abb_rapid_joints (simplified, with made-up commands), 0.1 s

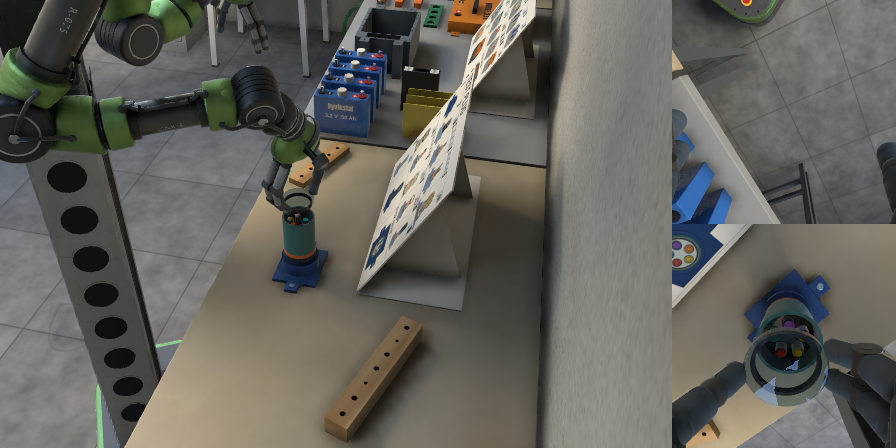R joints 3 -43 137 20 -59 148, 258 -195 1018, 0 0 -100, -91 -42 0, 51, tips 0 -34 145, 12 34 146, -12 34 146. L joints 31 -16 126 -42 -105 -104, 271 421 1043, 0 0 -100, -51 86 0, 126, tips 0 75 145, 12 -74 147, -12 -74 147. Torso joints 813. Base. Camera 34 -1206 1802, 22 74 -64, 96 -28 0
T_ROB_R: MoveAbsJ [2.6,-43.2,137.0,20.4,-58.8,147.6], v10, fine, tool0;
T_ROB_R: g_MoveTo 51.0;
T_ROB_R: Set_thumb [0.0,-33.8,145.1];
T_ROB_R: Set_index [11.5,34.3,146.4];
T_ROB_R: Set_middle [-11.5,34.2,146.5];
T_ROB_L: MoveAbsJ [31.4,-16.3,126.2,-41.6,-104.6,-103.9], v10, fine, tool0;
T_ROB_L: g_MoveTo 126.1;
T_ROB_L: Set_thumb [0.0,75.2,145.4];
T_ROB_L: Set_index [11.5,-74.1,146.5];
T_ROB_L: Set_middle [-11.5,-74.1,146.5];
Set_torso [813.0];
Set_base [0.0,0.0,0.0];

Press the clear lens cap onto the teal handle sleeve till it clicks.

T_ROB_R: MoveAbsJ [4.4,-43.9,137.1,21.4,-58.6,145.7], v80, fine, tool0;
T_ROB_R: g_MoveTo 36.0;
T_ROB_R: Set_thumb [0.0,-21.1,142.9];
T_ROB_R: Set_index [11.5,23.6,144.6];
T_ROB_R: Set_middle [-11.5,22.6,144.6];
Set_base [0.2,0.0,0.0];
